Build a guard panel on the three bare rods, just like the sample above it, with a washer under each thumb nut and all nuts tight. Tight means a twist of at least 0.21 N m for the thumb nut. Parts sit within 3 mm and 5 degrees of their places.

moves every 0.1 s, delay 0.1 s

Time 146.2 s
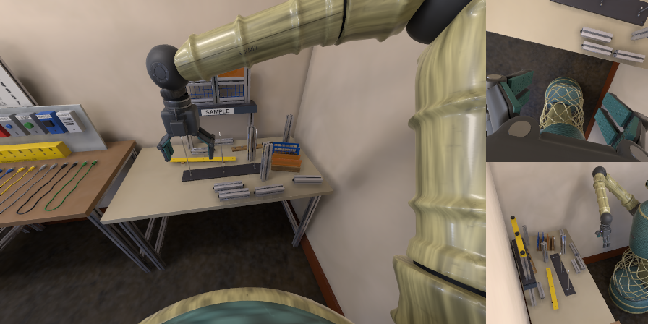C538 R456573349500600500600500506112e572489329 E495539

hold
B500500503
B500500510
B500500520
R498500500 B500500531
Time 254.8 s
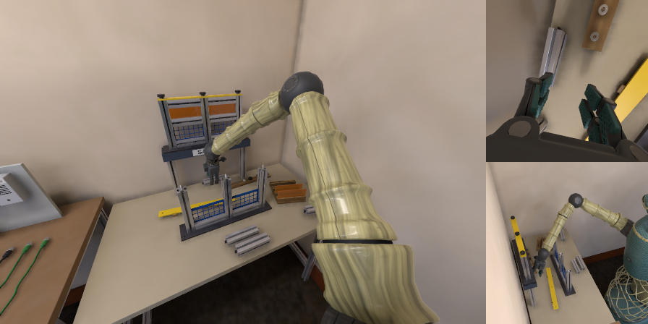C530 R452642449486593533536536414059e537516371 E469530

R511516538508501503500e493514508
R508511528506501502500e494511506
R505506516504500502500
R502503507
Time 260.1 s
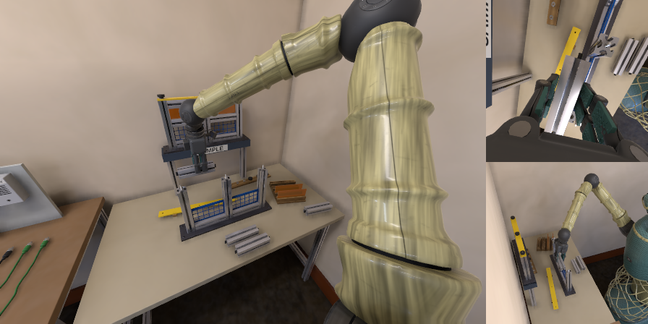C530 R451589398494598517537518409040e555483342 E469530

R514509486504499502500
R519511481505499503500
R519512482505499503500
R513512487503499502500e508493489
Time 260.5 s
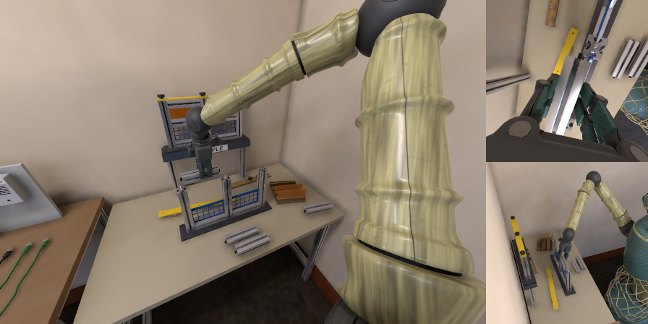C530 R456592393491597522538524410040e560481339 E469530

R506510494501500501500e500496495
R502509498e497500501
R501509499e497502503
R501510500
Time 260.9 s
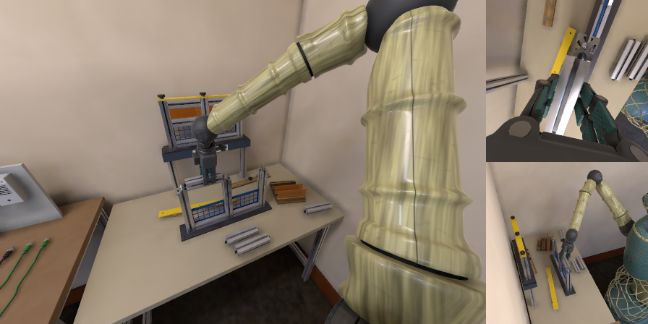C530 R460598390489596525538527411040e562479336 E469530

R500509499
R499505499
hold
hold
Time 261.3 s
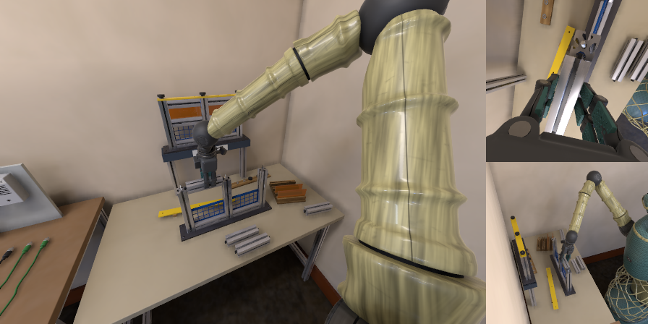C530 R460602389489596524538527411040e560480337 E469530

hold
R499499499
R499504499
R499514499
R500526500
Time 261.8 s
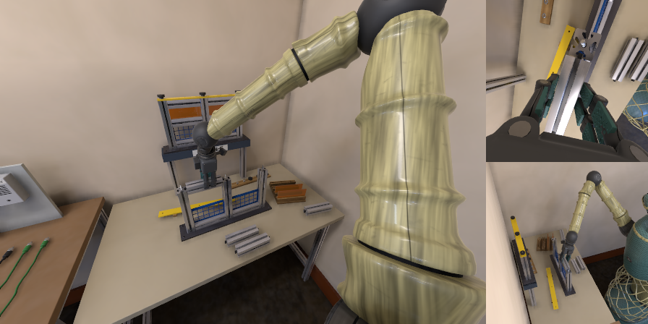C530 R460603389489596525538527411040e559480338 E469530

R501537501
R501540500e474505510
R500537499e472504508
R500529498501500500500e478505507
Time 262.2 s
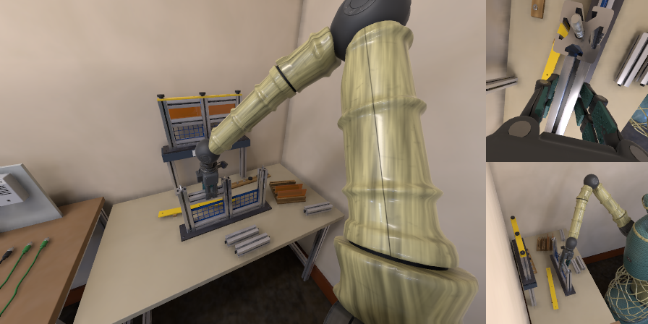C530 R460619390489596524537527411040e551483342 E469530

R500520499e485505506
R501513500e490504504
R500509499
R499505499
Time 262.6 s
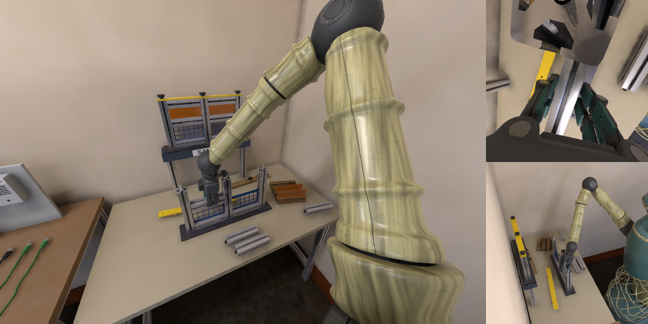C530 R460628389489596525538527411040e543485345 E469530

R499502499
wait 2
R500500500
R500501500500500500515
R500501500500500500514
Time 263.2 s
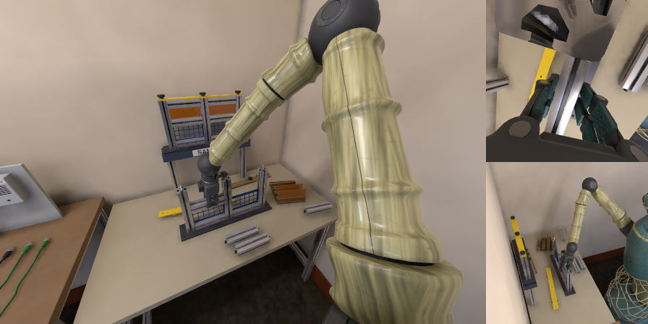C530 R460629389489596525538527411040e542485346 E469530

hold
hold
R500494500
R500483500
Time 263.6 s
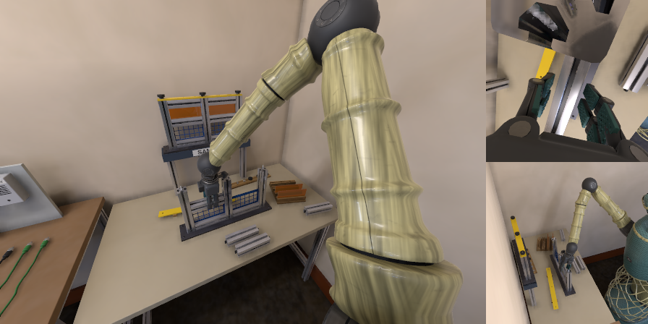C530 R460629389489596525538527411054e542485346 E469530

R501473495
R502467487499500500500
R504476474498501499504e516487483
R507494460498501499500e502484480
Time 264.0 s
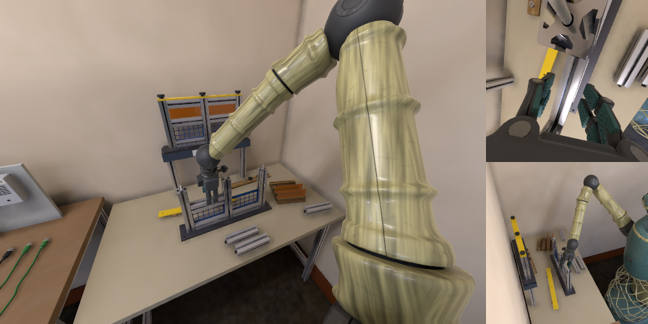C530 R460619387489596525538527411054e550482342 E469530

R515509456498502499500e498486482
R526515461497502499500e506491487
R538515474496502499500e519497493
R546514492496502499500e533504499
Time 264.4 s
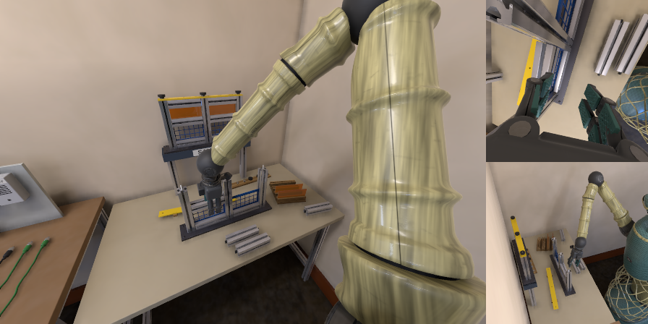C530 R467620370491597522536524410058e552476334 E469530

R549512506496502499500e542510503
R549511513497502499500e546514504
R549510516497502499500e547516503
R548510517e546516501
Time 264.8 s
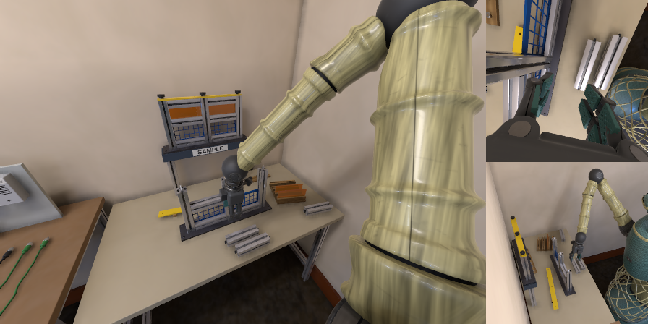C530 R487626370492598517533519408058e569479334 E469530

R549510518498502498504e545517498
R549510518498502498500e543517496
R550510518498502498500e542517494
R550509517498502498500e539516492
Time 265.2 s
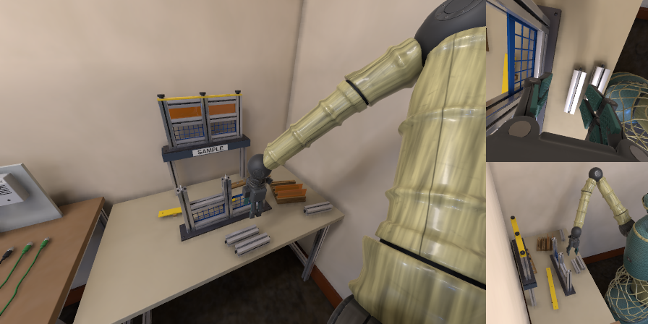C530 R506630376493599514531516406062e590487333 E469530

R549509517498502498500e537517491
R549510518498502498500e534517490
R550510518498502498500e521508489
R550510518498502498503e497490490
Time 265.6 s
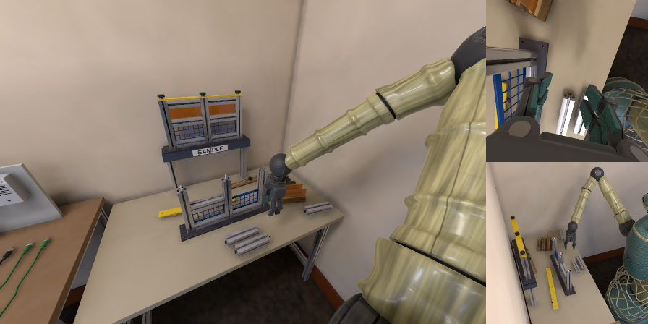C530 R528634382494599511529512405062e607496328 E469530

R549509518498501498500e484482493
R548508517498501498500e487487496
R549508517498502498497e494494498
R550509518498502498500e498499501
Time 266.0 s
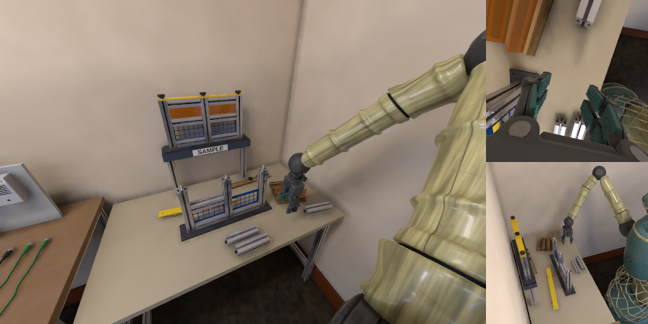C530 R552639390495600507527508404065e607492324 E469530

R549510518498502498500e502503502
R549509517498502498500e505506503
R548509517498501498500e508509504
R548509518498501498500e510511504
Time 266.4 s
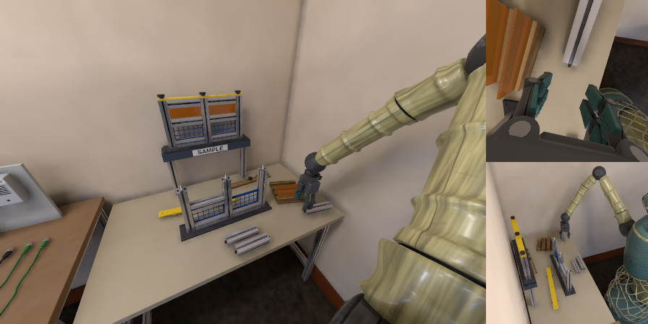C530 R574643397497600504524504403062e609494324 E469530

R548510517498502498500e503509507
R545509515499502498505e499507508
R537506512499501498500e500506508
R527504508499501499500e496503508
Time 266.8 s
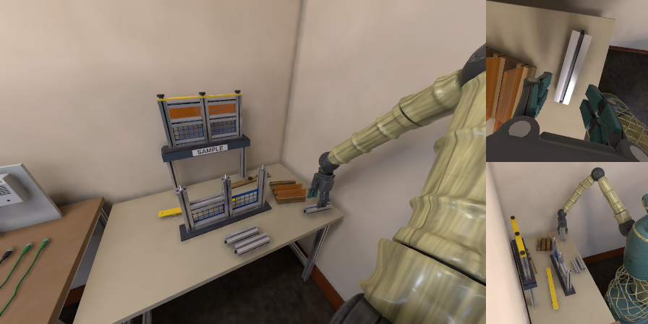C530 R595647404499600501522501402066e612499326 E469530

R516502505500501499497e492500507
Re494499504
R500499500500500499500
hold
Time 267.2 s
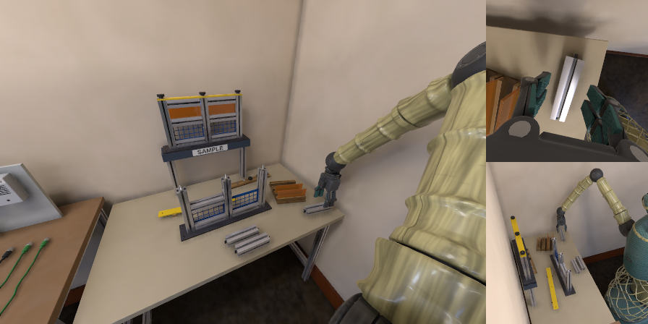C530 R603649407499600500521500402067e611500329 E469530

R499499500500500500507
hold
hold
hold
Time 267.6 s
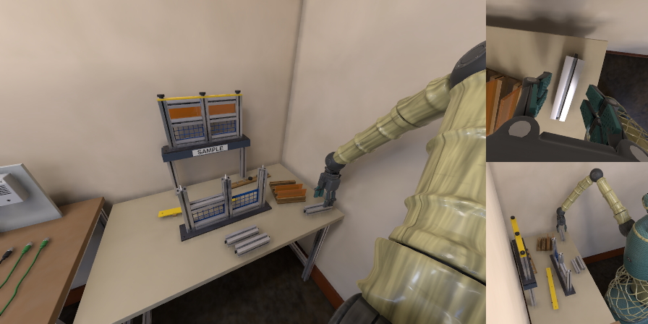C530 R603649407500600499521500402064e611500329 E469530

hold
hold
R499499499
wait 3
R500509499
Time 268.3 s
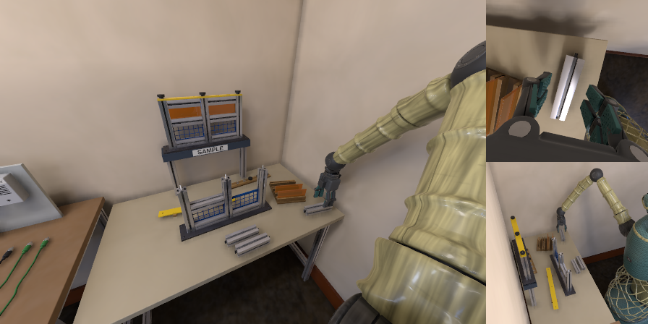C530 R603649407500600499521500402064e611500329 E469530

R499519498501499499500
R499526499
R499527500500499500500e499514516
R500522499
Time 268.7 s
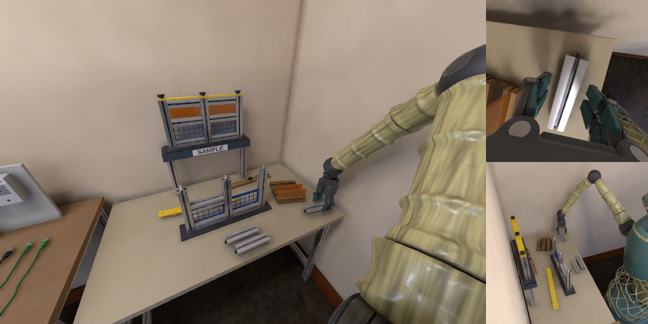C530 R602657406500600500522500402064e611503333 E469530

R500515499
R500506499
hold
hold
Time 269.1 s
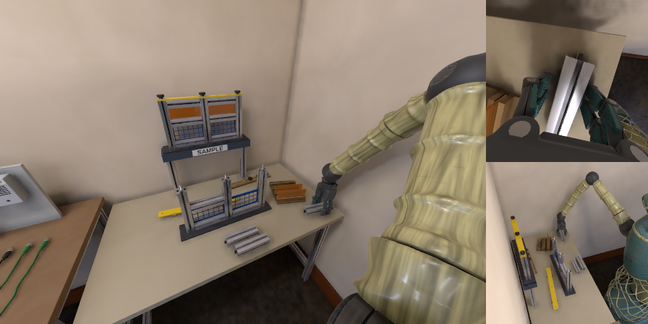C530 R602663406500600500522500403064e611508337 E469530

R498499500500500500463
hold
R500500499
hold
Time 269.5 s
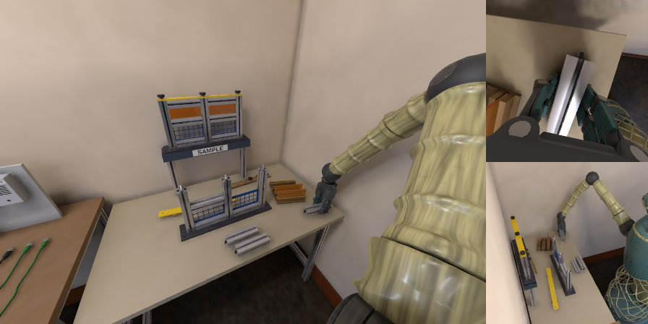C530 R602663407500600500522500403043e611508337 E469530

hold
hold
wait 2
R498489499
R493477499
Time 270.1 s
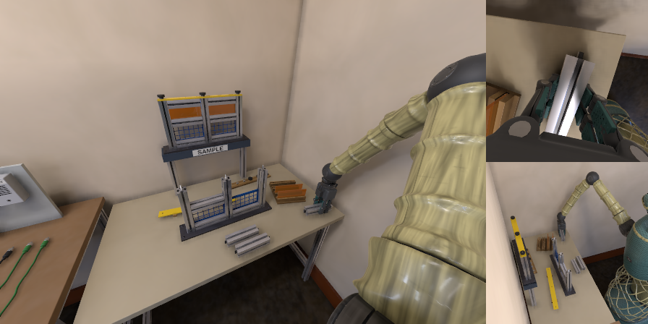C530 R603663406500600500522500403038e611508337 E469530

R479467498501499500500e486476488
R465462494500498499500
R456461493500498499500
R454462492500498500500e483478490
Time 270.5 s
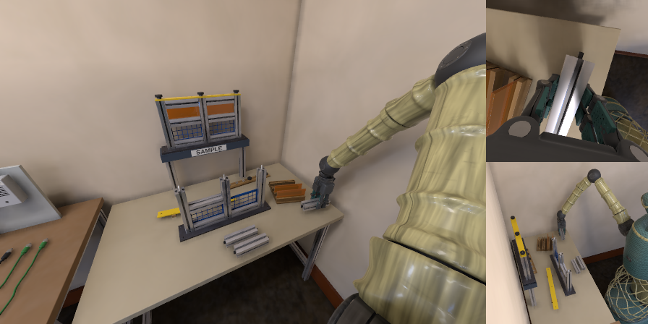C530 R593652405500600500524500403038e602497331 E469530

R454463491500497500500e485482490
R455464493e488485490
R457465495500498501500e490487490
R458466496500497501500e490487490
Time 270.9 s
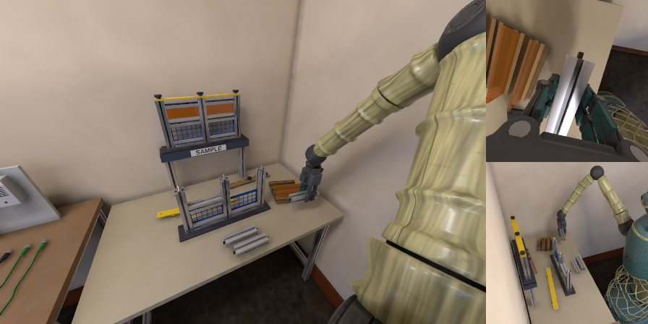C530 R574636402501600500527500404038e591486326 E469530

R460468496499497501500e489488490
R462470497499498501500e487487489
R462469496499498501500e487487487
R459465494500498501500e486486486
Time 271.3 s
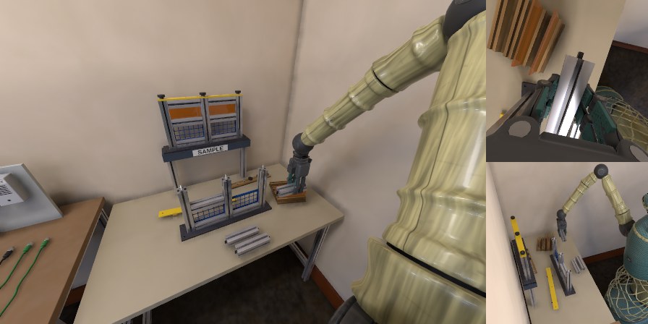C530 R557622401501600500530500405038e586478322 E469530

R455465493500498501500e484486488
R455467494500498500500e483488491
R455471496500498501500e482490492
R455473495500498501500e482491493
